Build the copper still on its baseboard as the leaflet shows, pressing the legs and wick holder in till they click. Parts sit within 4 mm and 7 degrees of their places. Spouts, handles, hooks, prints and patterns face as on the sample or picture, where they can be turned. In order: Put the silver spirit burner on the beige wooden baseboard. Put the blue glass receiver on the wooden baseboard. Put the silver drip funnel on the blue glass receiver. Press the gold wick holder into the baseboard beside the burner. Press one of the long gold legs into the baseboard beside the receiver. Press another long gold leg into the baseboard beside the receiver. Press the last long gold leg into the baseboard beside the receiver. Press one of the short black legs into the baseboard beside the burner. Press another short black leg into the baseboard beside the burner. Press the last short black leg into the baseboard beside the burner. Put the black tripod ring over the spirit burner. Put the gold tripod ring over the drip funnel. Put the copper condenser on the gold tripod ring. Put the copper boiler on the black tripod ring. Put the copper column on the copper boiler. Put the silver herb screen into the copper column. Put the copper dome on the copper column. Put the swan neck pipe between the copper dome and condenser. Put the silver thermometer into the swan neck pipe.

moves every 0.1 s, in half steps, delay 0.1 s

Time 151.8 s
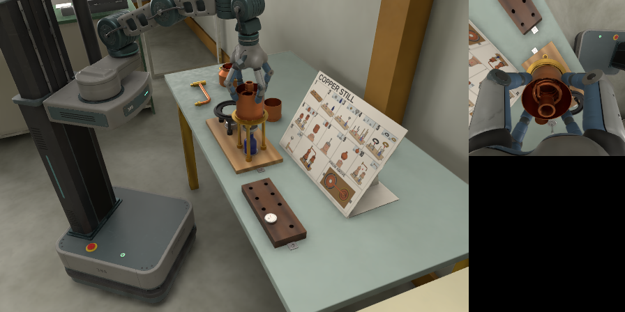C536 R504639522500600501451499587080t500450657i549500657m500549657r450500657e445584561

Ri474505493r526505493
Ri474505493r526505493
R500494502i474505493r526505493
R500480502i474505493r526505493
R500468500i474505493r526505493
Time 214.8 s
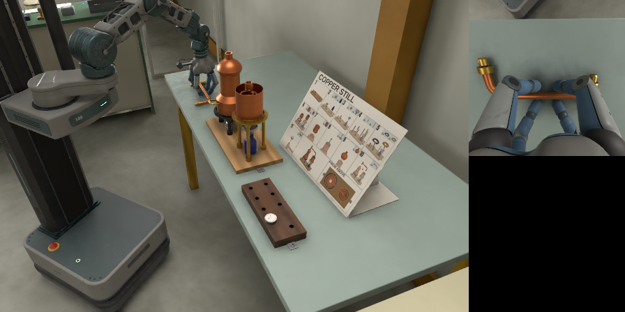C536 R457697642500600500543500590038t500472657i529500657m500528657r472500657e421587598

Rt500505500i496500500m500496500r504500500
hold
Rt500505500i495500500r504500500
Rt500505500i495500500m500496500r505500500
Rt500505500i495500500m500496500
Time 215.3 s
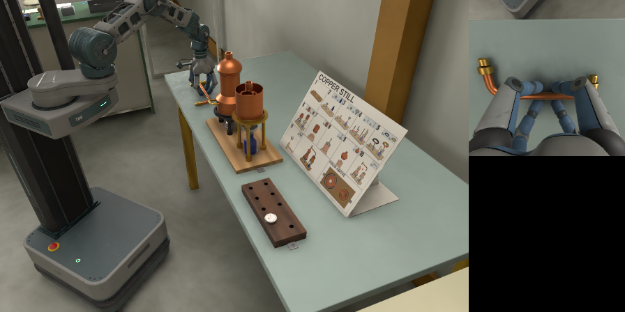C536 R457697642500600500543500590028t500477658i524500657m500524657r476500657e421587598

Rt500505500i495500500r504500500
Rt500501500i495500500m500496500r505500500
Rt500502499i499500499m500499499r501500499
Rt500512494i484500492m500484492r516500492
Rt500522488i470500481m500470482r530500481
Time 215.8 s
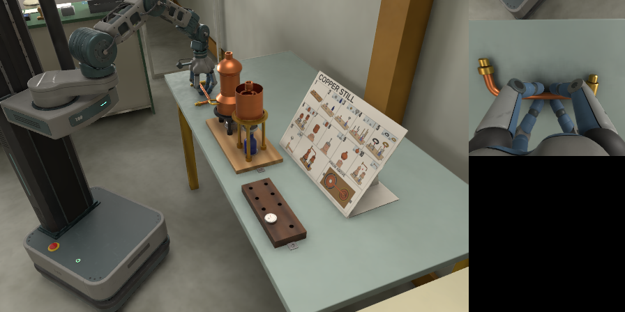C536 R457697642500600500543500590022t500480657i520500657m500521657r479500657e421587598

Rt500527483i462500472m500461473r539500472
hold
Ri464500474m500464474
Rt500524485
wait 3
R500498500
hold
R500496500
hold
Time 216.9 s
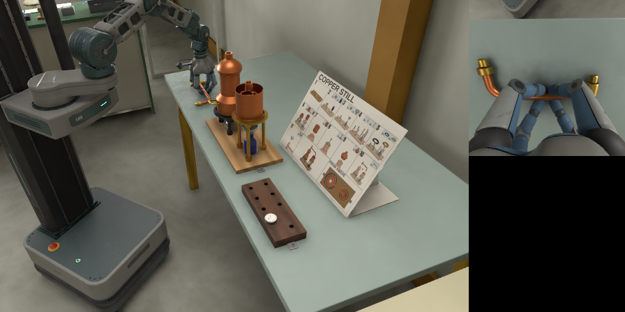C536 R457697642500600500543500590017t500483656i517500656m500519656r481500656e421587598

hold
hold
R500468490501500496500
R497438478502500491500
R493420452506500482500
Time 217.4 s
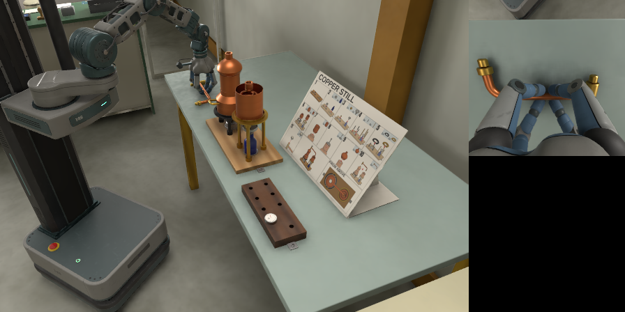C536 R457693641502600501543498590017t500483656i517500656m500519656r481500656e418581595

R489420431508500475500
R490420416511500470500
R489422412511500469500
R489424412509500469500
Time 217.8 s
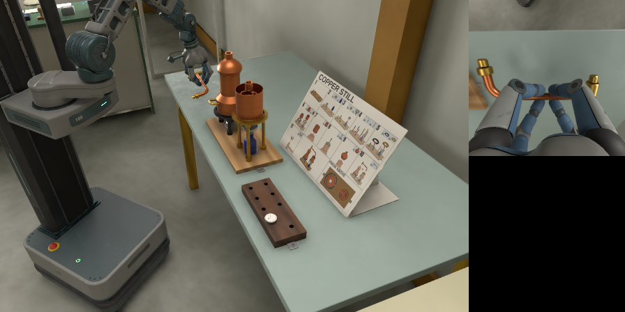C536 R455676626521597508542483589017t500483656i517500656m500519656r481500656e407562577

R489426414509500469500
R491426414511500469500
R495426413511500469500
R500424414509500469500
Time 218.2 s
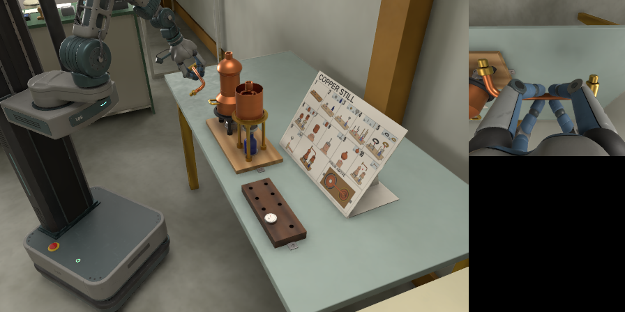C536 R454660608544588516535466587017t500483656i517500656m500519656r481500656e394550556

R506424416509500469500
R514424421509500469500
R520424421511500469500
R527424424511500469500
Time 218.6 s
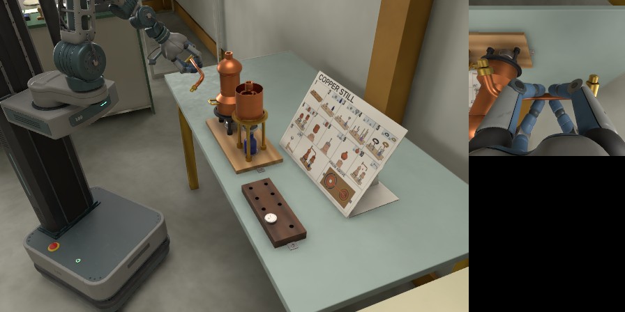C536 R457643591563574523525453584017t500483656i517500656m500519656r481500656e383544535

R531424425511500469500
R538424427511500469500m499464473e454500429
R543424430511500469500e453504443
R550426434511500469500e461504458
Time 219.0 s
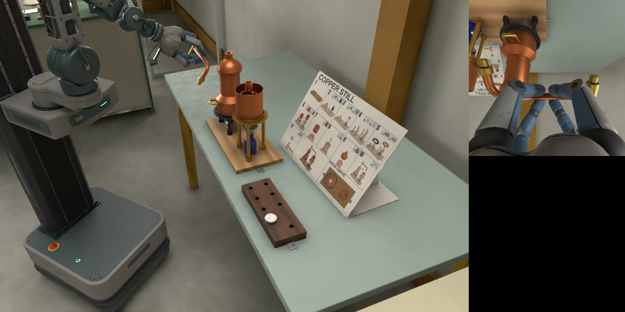C536 R464627575578555529512441580017t500483656i517500656m500519656r481500656e373544519

R554426435511502469500e475502467
R559428438511500469500e489500474
R561432438511500469500e502504481
R565436437512500466500e515508484
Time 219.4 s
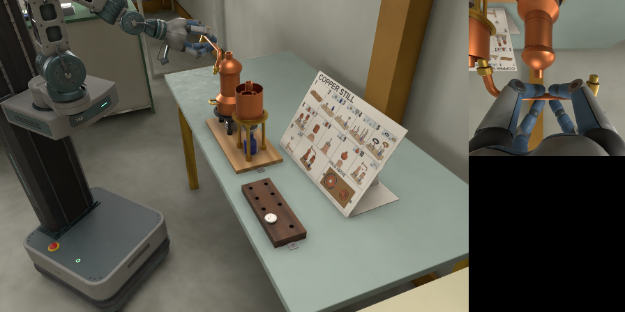C536 R477610561589533532498434575017t500483656i517500656m500519656r481500656e370544514

R569450438513500468500
R565484439511500470500
R557518447510498473500
R535544467507500478500
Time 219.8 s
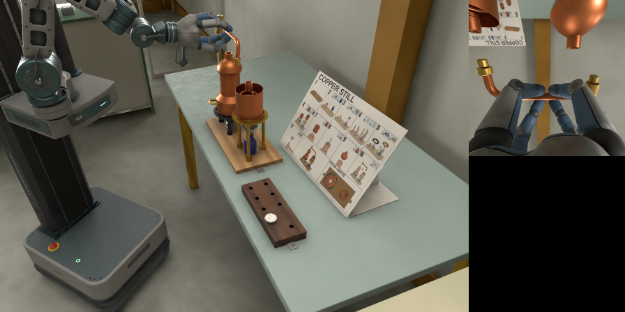C536 R491603548594510534482430569017t500483656i517500656m500519656r481500656e381549511

R515550484506500484500
R501534498
R500514500
R499500502500500500500
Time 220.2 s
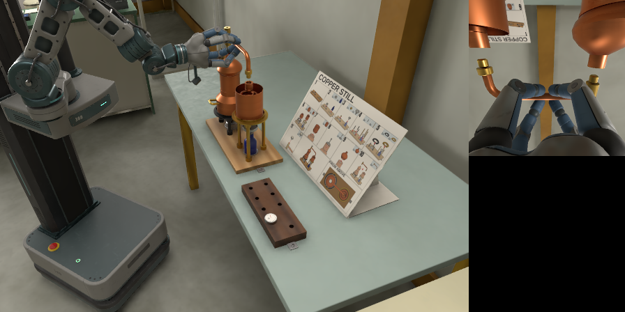C536 R494611545594500534476430567017t500483656i517500656m500519656r481500656e390555510

hold
hold
hold
hold
R498510500t500523486m499464474
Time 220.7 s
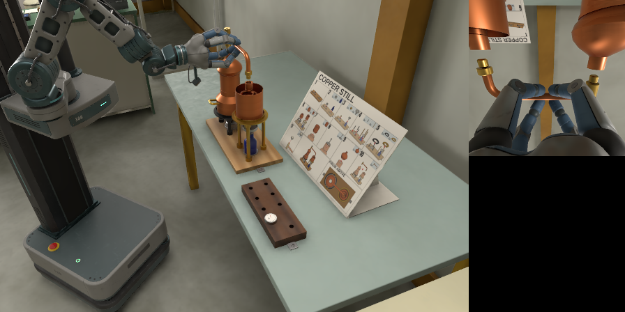C536 R494611545594500534476430567017t500483656i517500656m500519656r481500656e390555510

R498522500502498500500m499464474
R500524500m499464474
R500518498m499464473
R498516500m499464473
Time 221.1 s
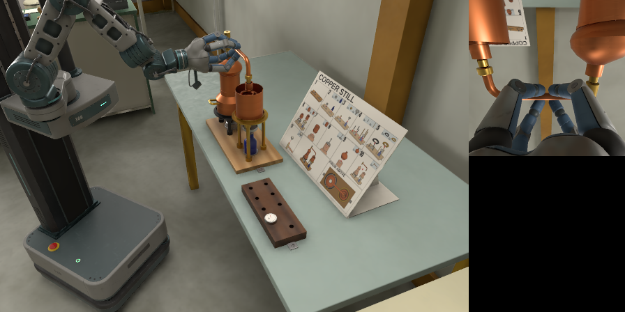C536 R494615545594500535475429566017t500483656i517500656m500519656r481500656e393558509

R498516500m499464473
R500510500m499464473
Rm499464473
R500500500500500502500m499464473
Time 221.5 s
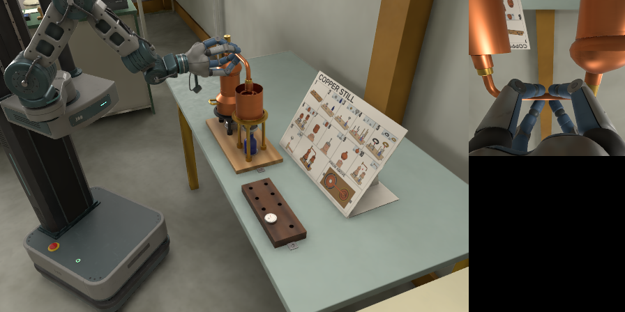C536 R494617545594499535475429566017t500483656i517500656m500519656r481500656e395560509

Rm499464473
Rm499464473
Rt500518490i472500482m499471481r530500481
Rt500506497i490500495m500490495r511500495
Rt500499500i501500500m500501500r499500500
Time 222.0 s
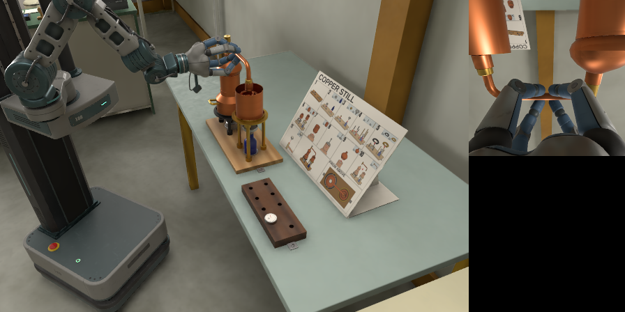C536 R494617545594500535476429566018t500482656i518500656m500519656r481500656e394559509

Rt500497500i503500500m500503500r497500500
Rt500495500i505500500m500504500r495500500
Rt500490500i510500500m500509500r491500500
Rt500489501i511500501m500510501r490500501
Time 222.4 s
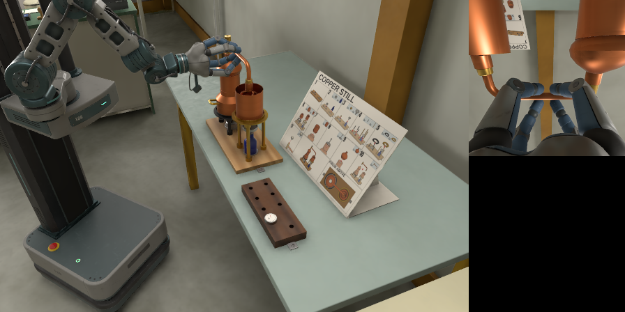C536 R494617545594500535476429566026t500478656i522500656m500523656r477500657e394559509

Rt500493501i507500501m500506501r494500501
Rt500498501m500502501r498500501
Rr501500500
Rt500501500
hold
R496500499
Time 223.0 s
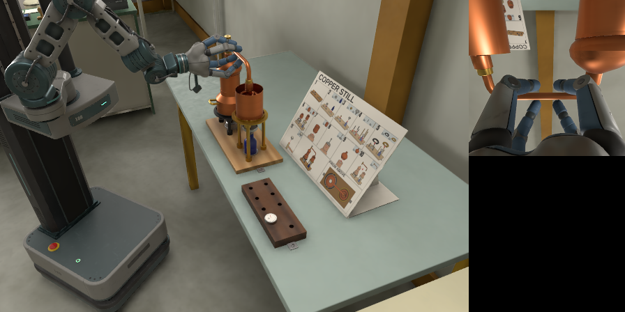C536 R494617545594500535476429566041t500470657i530500657m500530657r470500658e394559509

R482500494
R468500487
R457498484
R457500484
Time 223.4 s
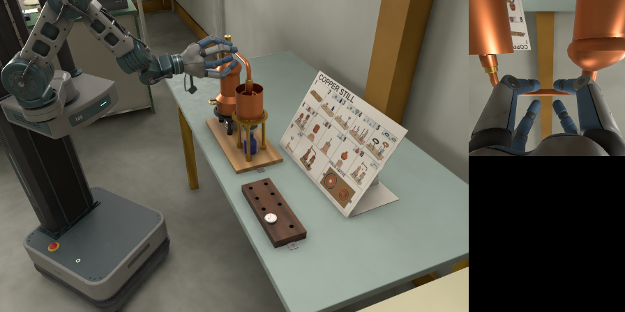C536 R488617543594500535476429566041t500470657i530500657m500530657r470500658e390559507

R473500490
hold
hold
hold
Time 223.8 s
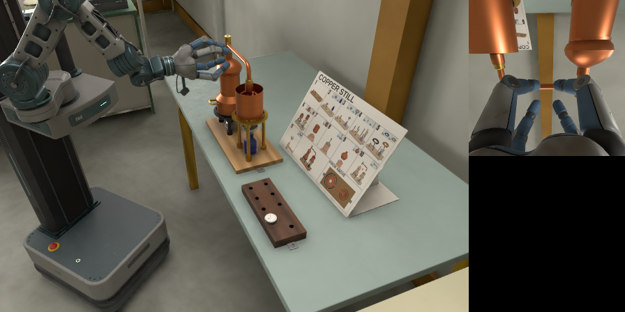C536 R484617542594500535476429566041t500470657i530500657m500530657r470500658e388559506

R500478500500500508500t500496500i504500500m500504500r496500500
R500456502502500518500
R500444502502500524500
R500446498502502526500
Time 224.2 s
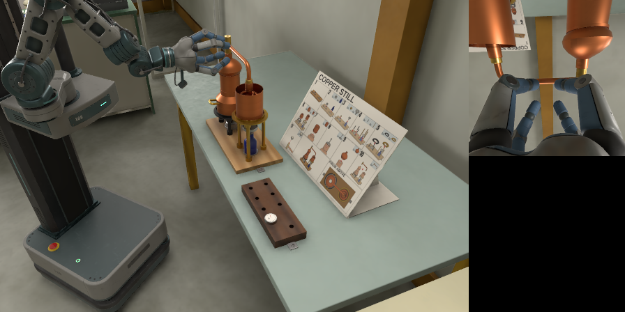C536 R484610542593510535483426565048t500467657i534500657m500533658r467500658e380549507

R499450496502504524500
R500460498501504520500
R500476500
R502492500499500504500
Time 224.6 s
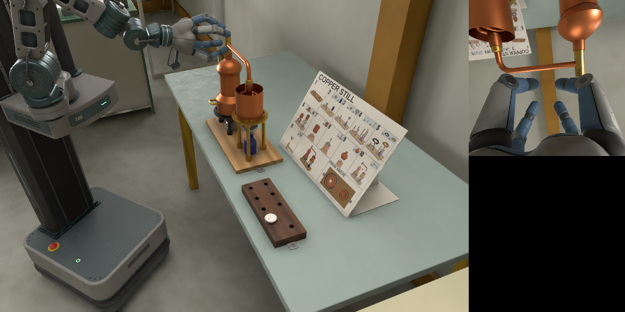C536 R484602542592522534495424565049t500466657i534500657m500534658r466500658e369544507

hold
hold
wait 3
R498500500
hold
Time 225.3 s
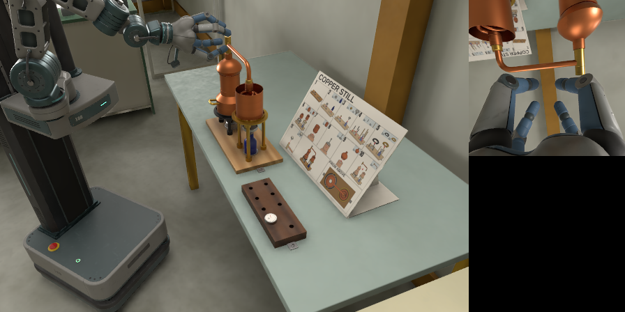C536 R484602542591523534495424565049t500466657i534500657m500534658r466500658e369544507

hold
hold
B504500496
R500500500 B514500484
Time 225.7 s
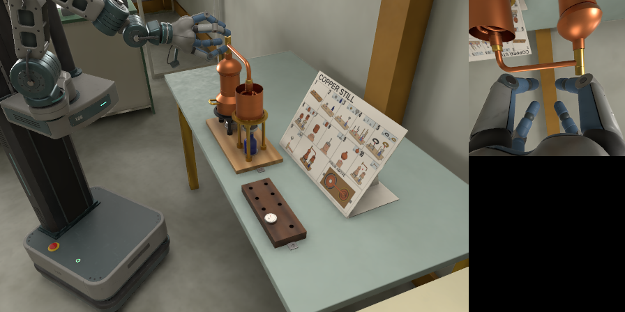C536 R485602539592523532496424565049t500466657i534500657m500534658r466500658e369544507

B529499469
R504504493 B543499461
B551499456
R501500498 B554499450
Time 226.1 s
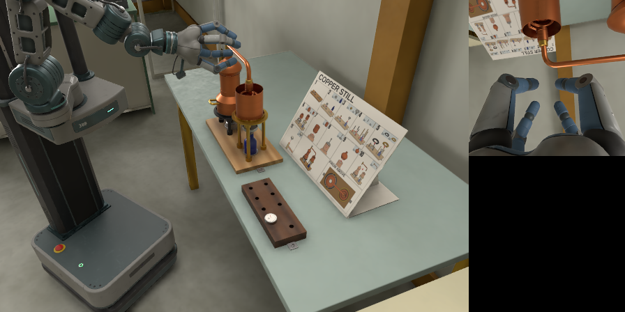C536 R496603508595523520505424565049t500466657i534500657m500534658r466500658e376544491

B552499449
B546500455
B535500465
B520501480
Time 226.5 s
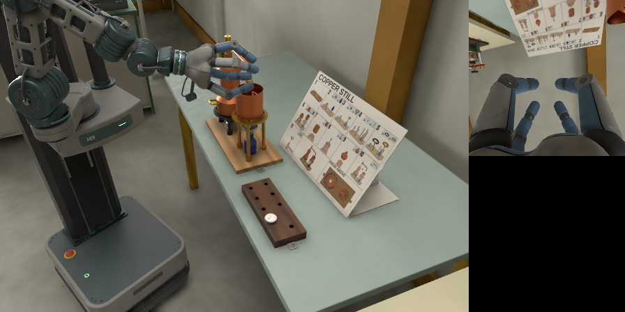C536 R504603471597523505515424563049t500466657i534500657m500534658r466500658e383544472

R497498505
hold
hold
hold
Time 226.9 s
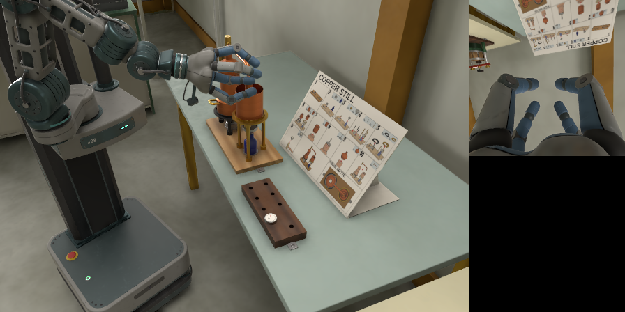C536 R504602470597523505515424563049t500466657i534500657m500534658r466500658e384544471

hold
hold
hold
hold
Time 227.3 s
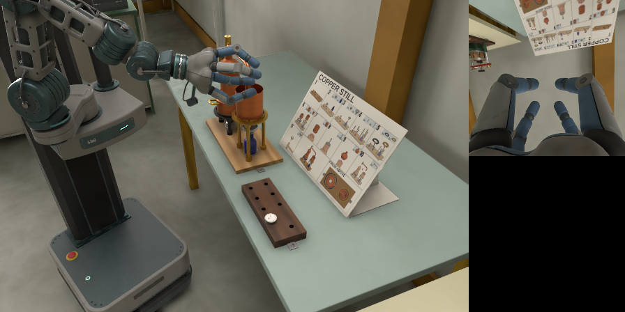C536 R504602469597523505515424563049t500466657i534500657m500534658r466500658e383544471

hold
hold
R503524489505502513500 B500500500
R507550478511504526500
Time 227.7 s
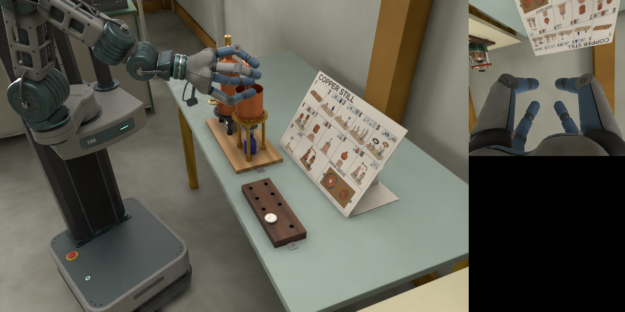C536 R504604468596526504518424562049t500466657i534500657m500534658r466500658e384545471

R512564472512504532500
R511566470512506534500
R511568470513508536500
R511568470513508536500
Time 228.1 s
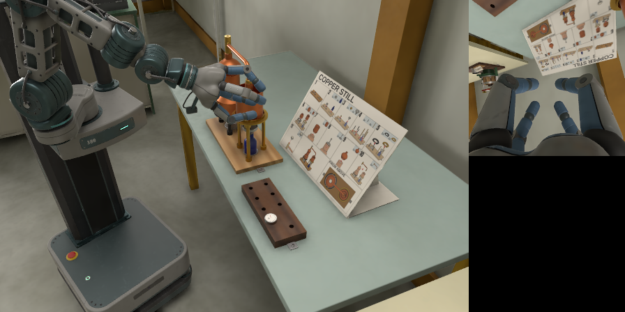C536 R506619462587549504539425554049t500466657i534500657m500534658r466500658e392546469

R511568470513510536500
R511568470510510535500
R512568472509510535500
R511568470509512535500
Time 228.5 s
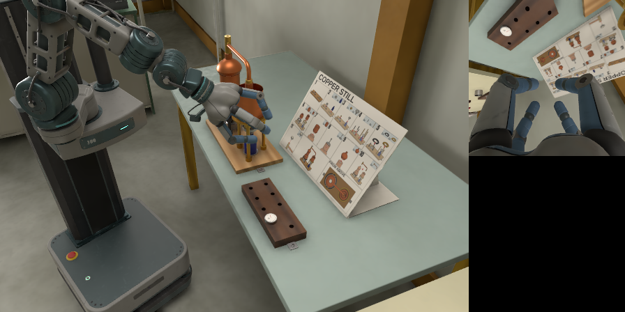C536 R509634456572569503561434544049t500466657i534500657m500534658r466500658e403550466

R511566470509512535500
R513566470509512535500
R513568470507514535500
R514570472506516534500
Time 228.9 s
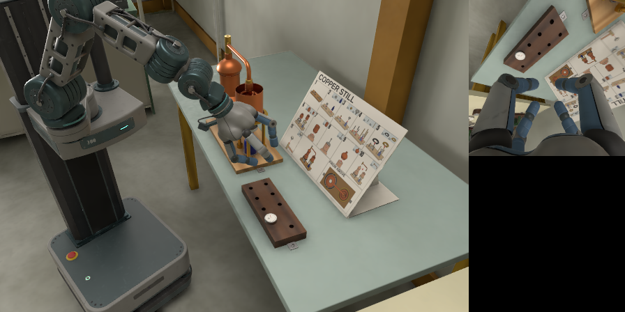C536 R511649449552585503580450534049t500466657i534500657m500534658r466500658e418556463

R514568472506514534500
R513568470504514534500
R513570470502516534500
R514570474502516534500
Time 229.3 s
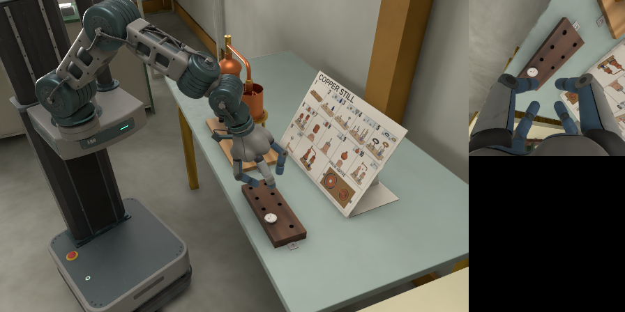C536 R513665443529596502593472523049t500466657i534500657m500534658r466500658e434566461

R514570474500516533500
R512570472500516533500
R510564481499514529500
R507552488499510521500
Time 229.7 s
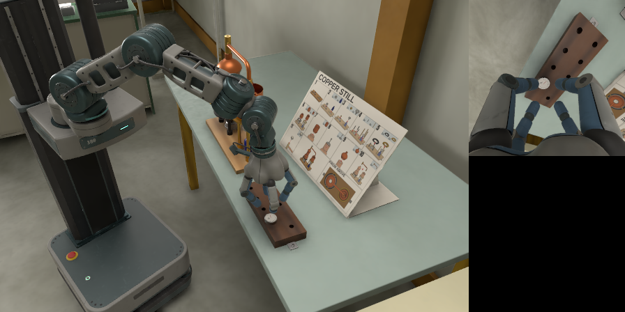C536 R515679438505600501599495512049t500466657i534500657m500534658r466500658e451583461

R503530495498504511500
hold
hold
hold
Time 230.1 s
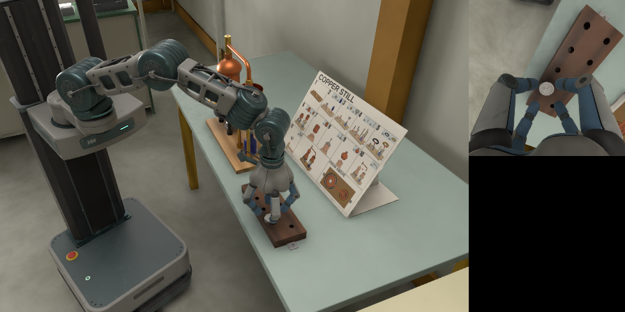C536 R515683437500600500600500510049t500466657i534500657m500534658r466500658e454588461

R502520500i499500500m500499500r501500500
R501538498t500504499i494500498m500494498r506500498
R501540498t500501500i499500500m500499500r501500500
R500530500t500505499i493500498m500493498r507500498
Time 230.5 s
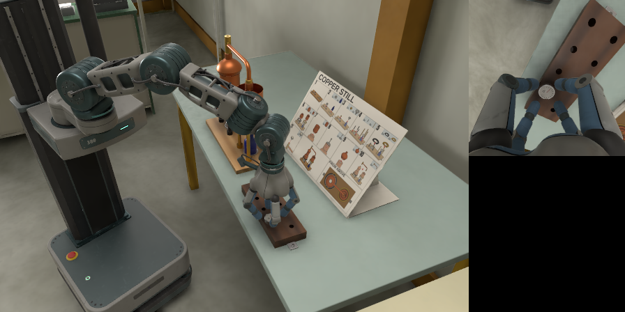C536 R515689437500600500600500510044t500468657i531500657m500531657r469500657e455592461

R500516500t500499501i502500501m500501501r499500501
Rt500500501i501500501
Rm500503501r497500501
Ri503500501m500504501r496500501
Rt500506499i498500501m500498501r502500501
Ri497500501m500497501
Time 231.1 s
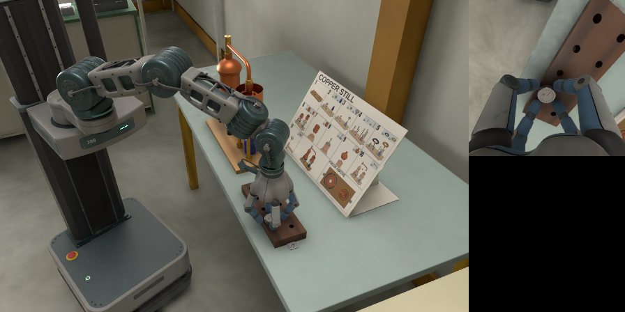C536 R515691437500600500599500510043t500468658i530500657m500530657r470500657e455593461

Rt500506500r503500501
Rt500505500i496500500m500495500r504500500
Rt500499500i495500500m500495500r505500500
Ri495500500m500495500r505500500
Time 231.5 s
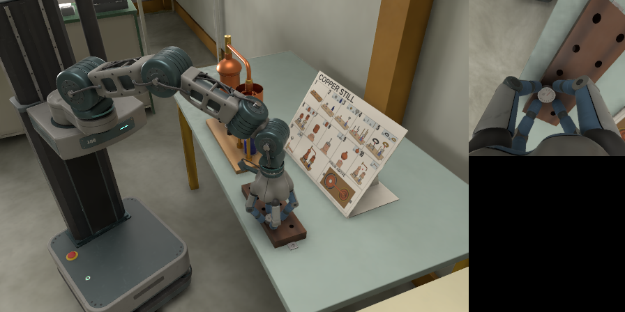C536 R515690437501600500599499510033t500474658i527500657m500527658r473500657e455593461

Ri495500500m500495500r505500500
Rt500502499i499500499m500498499r502500499
Rt500508497i490500495m500490495r510500495
Rt500514494i481500490m500481490r519500490
Rt500516493i475500487m500476487r524500487
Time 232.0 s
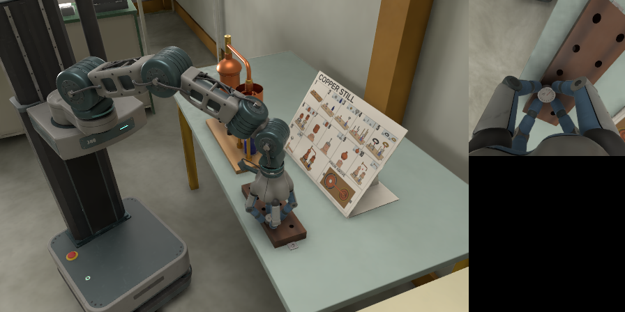C536 R515691437501600500599499510030t500474657i525500657m500524657r476500657e455593461

Ri477500488r523500488
hold
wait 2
Re506492507
hold
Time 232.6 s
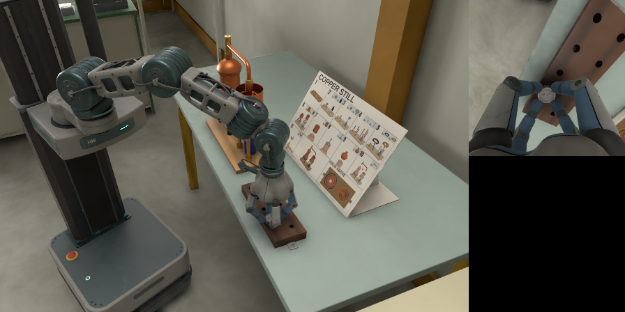C536 R515691437501600500599499510029t500475656i524500656m500523657r477500656e456592461

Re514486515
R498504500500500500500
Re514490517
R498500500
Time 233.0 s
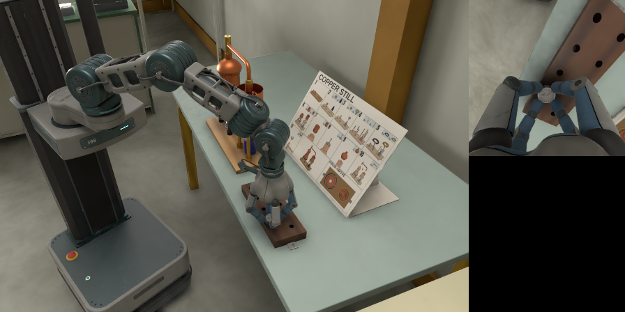C536 R515691437501600500599499510028t500475656i524500656m500523657r477500656e458590464

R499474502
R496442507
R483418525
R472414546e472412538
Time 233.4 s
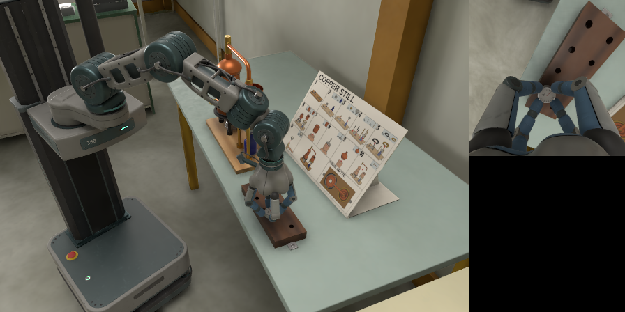C536 R514681439501600500600499510028t500475656i524500656m500523657r477500656e456581467

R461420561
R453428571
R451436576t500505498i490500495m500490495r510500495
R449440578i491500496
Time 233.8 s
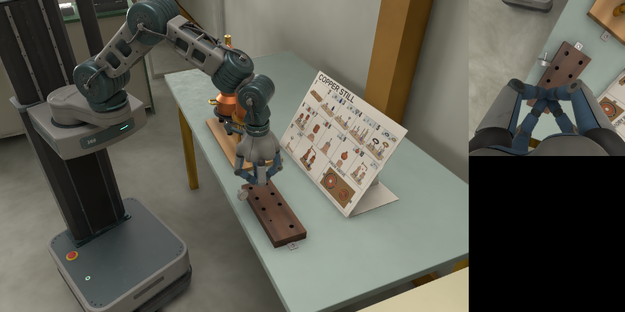C536 R505665453501600499600499510004t500487651i510500650m500510651r490500650e447562477

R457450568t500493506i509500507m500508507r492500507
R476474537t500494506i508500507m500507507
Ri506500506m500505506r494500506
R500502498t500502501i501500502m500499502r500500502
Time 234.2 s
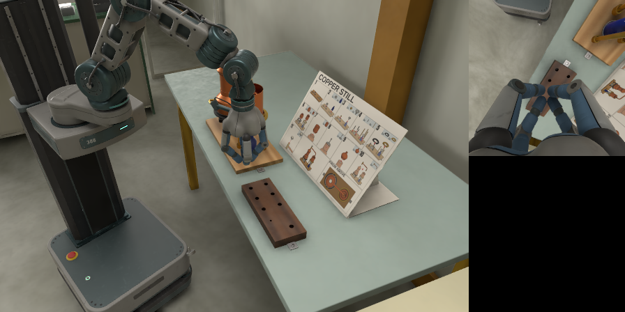C536 R499658462501600499600499510016t500481657i517500657m500516657r484500657e441555483

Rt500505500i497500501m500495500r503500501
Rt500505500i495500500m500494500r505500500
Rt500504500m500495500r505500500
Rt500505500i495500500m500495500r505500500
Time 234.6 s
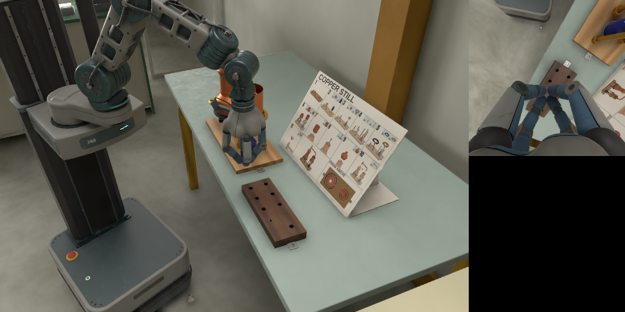C536 R499658462501600500600499510006t500486657i514500658m500512658r487500658e441555483

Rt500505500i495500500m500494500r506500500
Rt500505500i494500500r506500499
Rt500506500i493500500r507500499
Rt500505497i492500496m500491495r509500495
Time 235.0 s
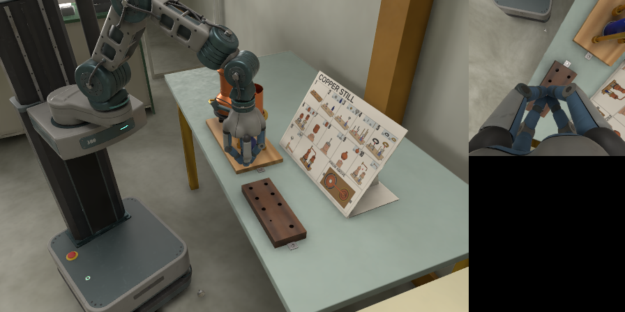C536 R499658462501600500600499510003t500489659i512500660m500510660r488500660e441555483

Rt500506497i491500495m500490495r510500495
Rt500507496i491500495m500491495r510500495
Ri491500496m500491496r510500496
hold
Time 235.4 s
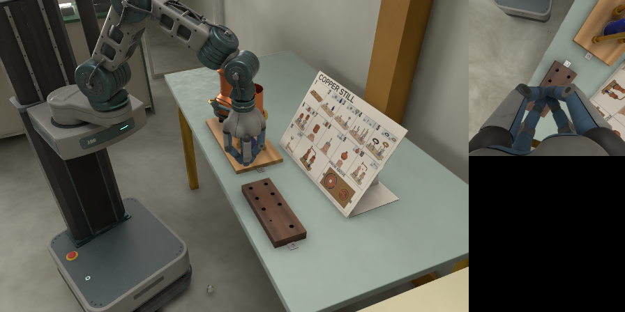C536 R499658462501600500600499510001t500490658i511500659m500510659r489500659e441555483

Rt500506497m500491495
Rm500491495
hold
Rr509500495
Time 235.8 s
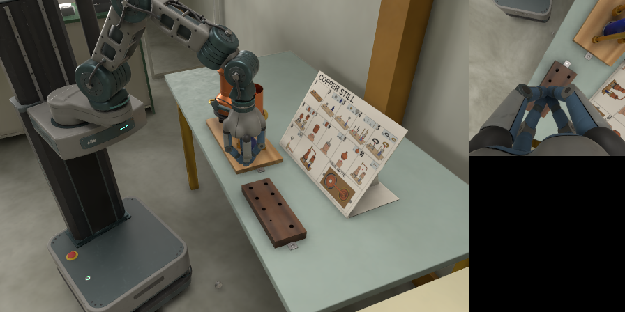C536 R499658462501600500600499510001t500490659i511500659m500510659r489500660e441555483

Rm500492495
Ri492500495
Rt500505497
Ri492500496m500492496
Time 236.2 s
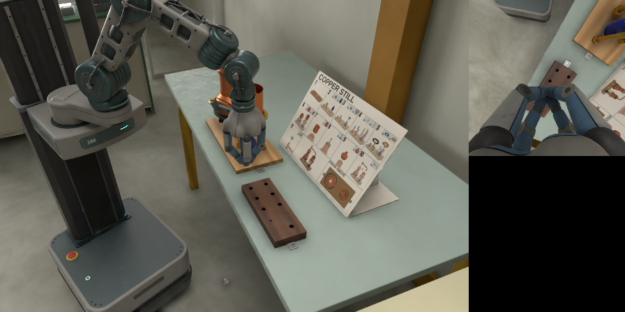C536 R499658462501600500600499510002t500490658i511500659m500510659r489500659e441555483

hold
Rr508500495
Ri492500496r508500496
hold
